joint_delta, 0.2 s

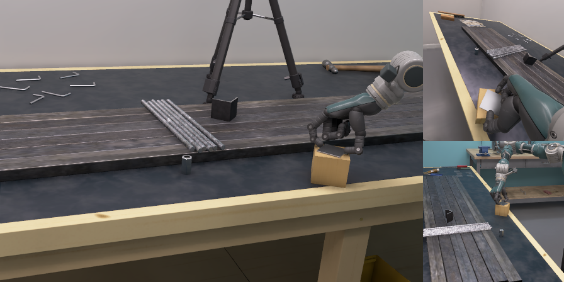R joints 52 92 -72 125 77 -31 37, 426 -256 910, -4 37 -93, 99 12 0, 28, tips 17 17 107, 16 76 108, 6 45 62, -10 42 56, -22 42 51. Torso joints 685. Camera -21 804 1353, 54 -76 -36, -80 -60 7

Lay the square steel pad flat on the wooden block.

R500499500500499499501485t500506498i501494499m500500500r500499501l501499501
